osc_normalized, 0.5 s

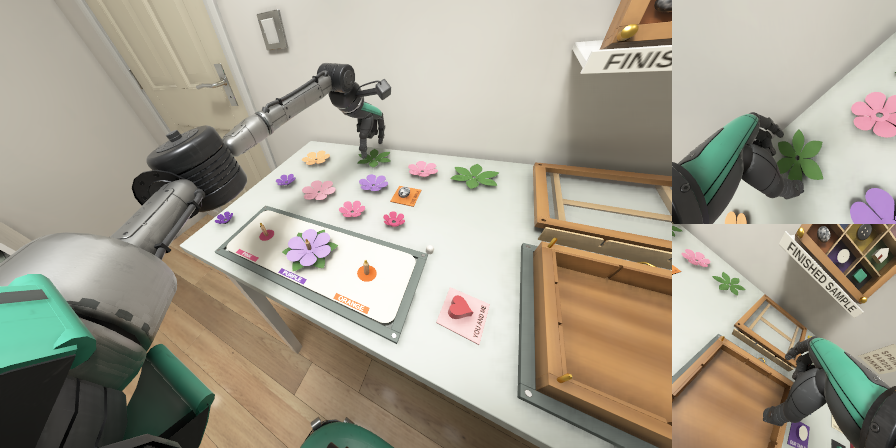R 481 -215 970, 0 0 -100, 100 0 0, 57, tips 15 -2 124, 15 96 125, 6 43 74, -10 40 66, -22 39 59. L 766 303 866, -1 -2 -100, -99 13 0, 50, tips 15 -2 124, 15 -92 125, 6 -43 74, -10 -40 66, -21 -39 60. Base. Head 31 30. Camera 202 46 1164, 57 45 -69, 50 -86 -15

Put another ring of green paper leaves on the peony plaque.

[0.000, -0.007, 0.000, 0.005, -0.003, -0.005, -0.19, 0.000, 0.000, 0.000, 0.000, 0.000, 0.000, 0.000, 0.000, 0.000, 0.000, 0.000, 0.000, 0.000, 0.000, 0.000, 0.014, -0.013, -0.004, 0.001, -0.005, -0.006, -0.05, 0.000, 0.000, 0.000, 0.000, 0.000, 0.000, 0.000, 0.000, 0.000, 0.000, 0.000, 0.000, 0.000, 0.000, 0.000, 0.000, 0.000, 0.000, 0.000, 0.000]
